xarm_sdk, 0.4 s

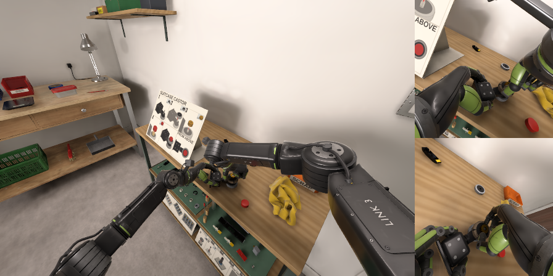R 584 -125 43, 1 1 -100, 45 -89 -1, 12, tips 17 28 106, 18 66 108, 6 43 72, -10 40 63, -22 39 57. L 593 -55 32, -9 -82 -56, -99 11 -2, 45, tips 16 -17 124, 23 -77 125, 7 -77 125, -10 -43 56, -22 -41 51. Base. Camera 110 -2 575, 83 -2 -56, -3 -100 0
right.set_servo_cartesian([584.3, -125.5, 43.2, -179.5, -0.6, 26.6])
right.set_gripper_position(102)
right.move_thumb(17.2, 28.2, 106.0)
right.move_index(17.8, 66.3, 107.9)
right.move_middle(6.3, 43.3, 72.3)
right.move_ring(-9.6, 39.8, 62.8)
right.move_little(-21.6, 39.2, 57.2)
left.set_servo_cartesian([593.5, -55.0, 31.9, -178.5, -55.8, -97.8])
left.set_gripper_position(398)
left.move_thumb(15.7, -17.4, 124.0)
left.move_index(23.4, -77.4, 125.5)
left.move_middle(7.2, -77.3, 125.5)
left.move_ring(-9.9, -42.7, 55.6)
left.move_little(-21.8, -41.3, 50.7)
base.move(0.0, 0.0, 0.0)

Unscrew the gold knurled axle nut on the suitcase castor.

right.set_servo_cartesian([583.5, -123.8, 42.0, -179.6, -0.1, 7.8])
right.set_gripper_position(0)
right.move_thumb(18.7, 39.7, 101.5)
right.move_index(19.5, 55.1, 102.7)
right.move_middle(6.3, 43.7, 71.8)
right.move_ring(-9.6, 40.6, 63.9)
right.move_little(-21.4, 39.2, 58.1)
left.set_servo_cartesian([591.6, -53.4, 20.9, -179.3, -55.1, -97.2])
left.set_gripper_position(266)
left.move_thumb(17.0, -70.5, 99.0)
left.move_index(21.4, -47.4, 116.5)
left.move_middle(5.5, -49.9, 115.4)
left.move_ring(-10.1, -42.6, 55.6)
left.move_little(-21.4, -41.3, 50.8)
base.move(0.2, 0.1, 0.0)
